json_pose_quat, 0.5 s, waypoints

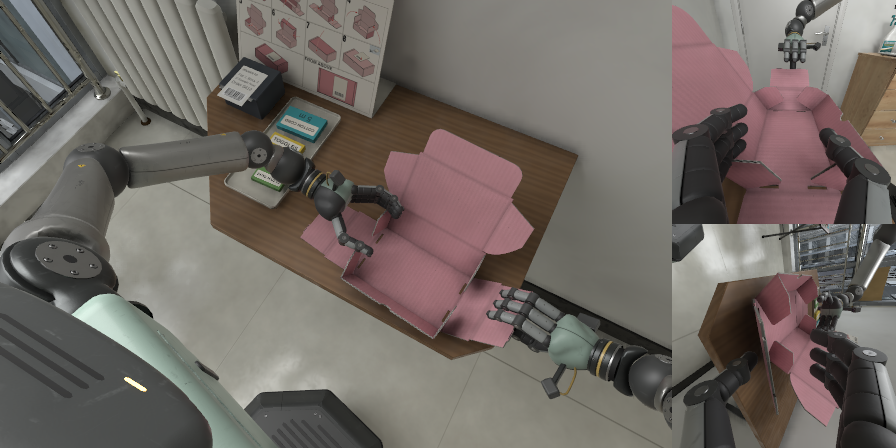R 529 -146 104, -8 89 -45, -5 45 89, 60, tips 0 -40 144, 23 38 146, 0 38 146, -23 38 146. L 520 138 94, 13 -97 -18, -99 -13 -6, 84, tips 0 51 145, 23 -50 147, 0 -50 147, -23 -53 146. Base. Camera 185 -116 913, 31 35 -88, 68 -73 -6
{"right": {"position": [0.529, -0.146, 0.104], "rotation": [0.021, 0.043, -0.851, -0.523], "gripper": 0.060, "thumb": [0.000, -0.040, 0.144], "index": [0.023, 0.038, 0.146], "middle": [0.000, 0.038, 0.146], "ring": [-0.023, 0.038, 0.146]}, "left": {"position": [0.520, 0.138, 0.094], "rotation": [0.405, 0.563, -0.523, 0.495], "gripper": 0.084, "thumb": [0.000, 0.051, 0.145], "index": [0.023, -0.050, 0.147], "middle": [0.000, -0.050, 0.147], "ring": [-0.023, -0.053, 0.146]}, "base": [0.000, 0.000, 0.000]}

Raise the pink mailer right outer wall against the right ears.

{"right": {"position": [0.529, -0.144, 0.106], "rotation": [0.024, 0.043, -0.847, -0.530]}, "left": {"position": [0.508, 0.136, 0.090], "rotation": [0.417, 0.570, -0.514, 0.488], "thumb": [0.000, 0.052, 0.145], "ring": [-0.023, -0.047, 0.147]}}
